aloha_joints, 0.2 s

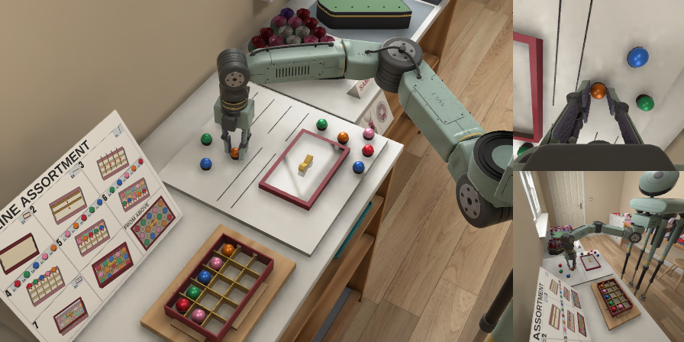R joints 41 98 -92 79 98 -89 -65, 822 -11 45, 0 0 -100, 97 23 0, 26. Torso joints 606. Base. Camera 221 900 1183, 34 -57 -75, -86 -51 0
[0.715, 1.707, -1.614, 1.387, 1.716, -1.553, -1.136, 0.22, 0.606, 0.000, 0.000, 0.000]

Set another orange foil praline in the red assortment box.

[0.715, 1.710, -1.610, 1.387, 1.718, -1.558, -1.144, 0.18, 0.606, 0.000, 0.000, 0.000]
